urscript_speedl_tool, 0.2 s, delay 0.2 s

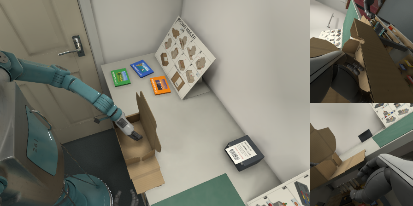R -106 948 231, -5 25 97, 100 -2 6, 36, tips 15 21 124, 21 72 125, 4 72 125. L -84 902 506, 36 90 25, -63 4 77, 60, tips 15 -9 124, 21 -85 126, 4 -83 125. Base. Camera 1781, 2 79 61, 100 -2 0

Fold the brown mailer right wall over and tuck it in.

speedl(in_tool([0.123, 0.017, -0.016, 0.22, -0.41, -0.07]), a=5) # right
rq_move(158) # right
set_thumb([0.000, 0.000, 0.000]) # right
set_index([0.000, 0.000, 0.000]) # right
set_middle([0.005, -0.001, 0.000]) # right
speedl(in_tool([0.000, 0.000, 0.000, 0.00, 0.00, 0.00]), a=5) # left
rq_move(160) # left
set_thumb([-0.005, -0.016, -0.001]) # left
set_index([0.001, 0.018, -0.002]) # left
set_middle([0.000, 0.004, 0.000]) # left
set_base([0.000, 0.000, 0.00])
